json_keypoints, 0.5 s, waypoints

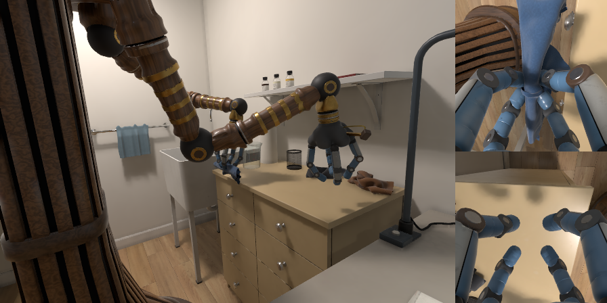R 645 -326 260, 17 0 -99, -69 71 -12, 50, tips 0 -35 179, 35 0 179, 0 35 179, -35 0 179. L 508 146 233, -31 1 -95, 71 66 -22, 20, tips 0 22 179, 19 -2 178, 2 -18 178, -20 2 179. Base. Camera 0 -781 494, 48 86 -18, 86 -50 -7
{"right": {"points": [624.7, -325.5, 377.9, 669.6, -350.8, 264.0, 621.1, -301.2, 255.4], "thumb": [0.0, -35.0, 178.6], "index": [35.1, 0.1, 178.6], "middle": [0.0, 34.5, 179.0], "ring": [-35.3, -0.3, 178.9]}, "left": {"points": [545.1, 144.2, 347.2, 522.5, 159.1, 228.7, 493.9, 132.6, 237.5], "thumb": [0.0, 21.8, 178.6], "index": [19.2, -2.0, 178.5], "middle": [2.0, -17.7, 178.2], "ring": [-20.2, 1.8, 178.7]}, "base": [0.0, 0.0, 0.000]}

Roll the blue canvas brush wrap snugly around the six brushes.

{"right": {"points": [624.5, -325.7, 377.6, 669.6, -351.0, 263.7, 620.8, -301.1, 255.0], "thumb": [0.0, -35.4, 178.7], "index": [35.2, 0.2, 178.6], "middle": [0.0, 34.4, 179.1], "ring": [-35.2, -0.4, 178.9]}, "left": {"points": [539.8, 155.4, 324.6, 507.6, 166.3, 208.8, 489.7, 149.5, 215.0], "thumb": [0.0, 19.5, 177.6], "index": [15.7, 0.0, 176.6], "middle": [0.4, -14.4, 176.6], "ring": [-16.3, -0.2, 177.1]}}
